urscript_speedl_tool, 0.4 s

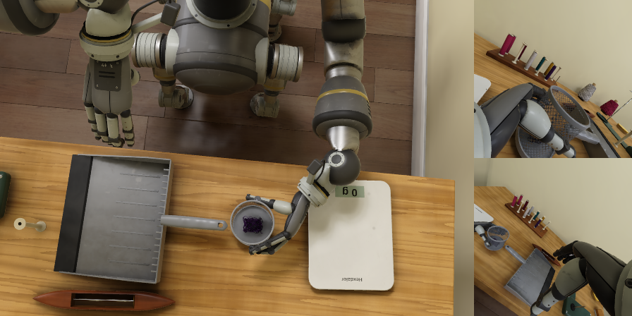R -149 692 206, 0 100 0, -10 0 -100, 81, tips 13 -10 103, 18 89 104, 3 90 105, -11 90 102, -24 88 86. L 37 945 52, -98 21 -6, -7 0 100, 81, tips 12 12 103, 18 -90 104, 3 -82 105, -10 -82 102, -23 -82 89. Camera 1022, 1 98 19, 100 -1 0

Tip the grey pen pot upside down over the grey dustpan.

speedl(in_tool([0.000, 0.000, 0.000, 0.00, 0.00, 0.00]), a=5) # right
rq_move(0) # right
set_thumb([0.000, 0.000, 0.000]) # right
set_index([0.000, 0.000, 0.000]) # right
set_middle([0.000, 0.000, 0.000]) # right
set_ring([0.000, 0.000, 0.000]) # right
set_little([0.000, 0.000, 0.000]) # right
speedl(in_tool([0.015, 0.000, -0.003, 0.00, 0.00, 0.00]), a=5) # left
rq_move(53) # left
set_thumb([0.000, -0.061, 0.009]) # left
set_index([0.000, 0.030, 0.008]) # left
set_middle([0.000, 0.003, 0.000]) # left
set_ring([0.000, -0.001, 0.000]) # left
set_little([0.000, 0.000, 0.000]) # left
